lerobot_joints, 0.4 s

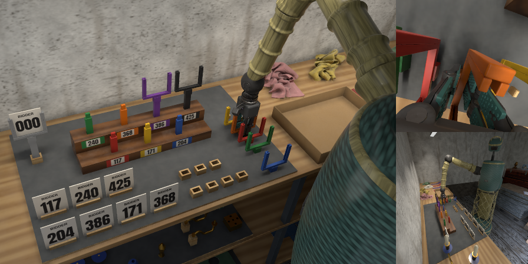R joints 120 38 -12 101 -32 -14 113, 581 -593 39, 0 -1 -100, 85 -52 1, 17. Torso joints 830. Base. Camera 152 632 1121, 35 -67 -66, -85 -52 8
{"j1.pos": 119.9, "j2.pos": 38.2, "j3.pos": -11.9, "j4.pos": 101.2, "j5.pos": -31.9, "j6.pos": -13.6, "j7.pos": 113.3, "grip.pos": 16, "t1.pos": 830.3, "forward.pos": 0.0, "left.pos": 0.0, "turn_left.pos": 0.0}

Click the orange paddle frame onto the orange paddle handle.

{"j1.pos": 124.1, "j2.pos": 37.5, "j3.pos": -14.0, "j4.pos": 103.3, "j5.pos": -31.3, "j6.pos": -15.0, "j7.pos": 112.7, "grip.pos": 0, "t1.pos": 830.6, "forward.pos": 0.0, "left.pos": 0.0, "turn_left.pos": 0.0}
